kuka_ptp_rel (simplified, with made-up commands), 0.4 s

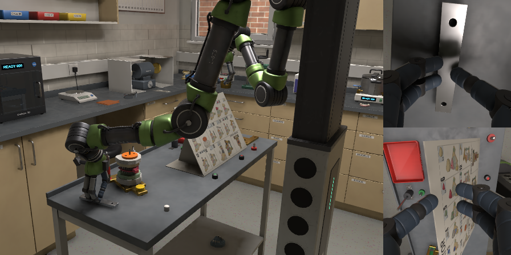R joints 33 4 134 22 -102 157, 427 -392 332, 0 0 -100, -100 -4 0, 20, tips 0 -19 145, 12 18 147, -12 18 147. L joints 26 10 72 37 -94 72, 487 348 28, 0 2 -100, 17 -99 -2, 8, tips 0 12 143, 12 -13 145, -12 -13 145. Torso joints 837. Base. Camera -330 1049 590, 52 -81 -29, -84 -55 2

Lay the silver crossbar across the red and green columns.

R: PTP_REL {A1 -0.13, A2 0.01, A3 0.00, A4 -0.25, A5 0.03, A6 0.24}
R: GRIP(20.4)
L: PTP_REL {A1 -4.85, A2 -2.79, A3 14.92, A4 2.30, A5 -3.02, A6 18.54}
L: GRIP(0.0)
